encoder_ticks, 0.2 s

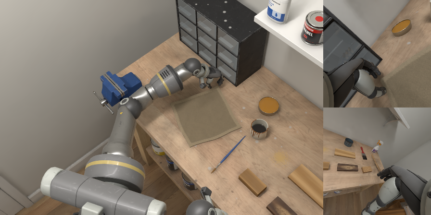R joints 132 22 -76 109 -99 103 -95, 535 19 338, 0 0 -100, 100 0 0, 81, tips 13 -10 103, 18 89 104, 3 90 105, -11 90 102, -24 88 86. L joints -4 66 42 71 65 -62 -3, 448 741 39, 0 0 -100, -86 -52 0, 31, tips 13 -18 105, 20 -61 105, 5 -61 105, -9 -34 56, -18 -33 50. Torso joints 201. Camera 475 -273 1444, -15 53 -84, 99 11 -11
3547,2295,1188,3294,922,3218,970,81,13,-10,103,18,89,104,3,90,105,-11,90,102,-24,88,86,2002,2802,2531,2858,2787,1344,2011,31,13,-18,105,20,-61,105,5,-61,105,-9,-34,56,-18,-33,50,201

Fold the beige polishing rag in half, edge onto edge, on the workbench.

3547,2295,1189,3294,923,3218,970,81,13,-10,103,18,89,104,3,90,105,-11,90,102,-24,88,86,2002,2792,2496,2859,2776,1379,2038,31,13,-17,105,20,-60,105,5,-61,105,-9,-34,56,-18,-33,50,201
